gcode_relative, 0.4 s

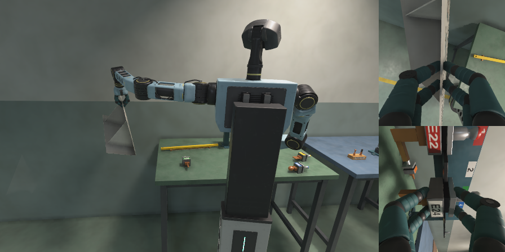R 615 -126 190, 99 -14 1, -1 -1 100, 35, tips 19 -26 130, 19 25 131, -19 25 131, -19 -26 131. L 371 754 408, 36 10 -93, 47 -88 8, 0, tips 19 8 129, 19 -5 130, -19 -6 130, -19 7 130. Base. Camera -892 198 697, 95 8 -31, 10 -99 3

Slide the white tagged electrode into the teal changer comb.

T1 G91 G1 X1.1 Y0.1 Z0.4 A0.0 B0.0 C0.0 S20.1
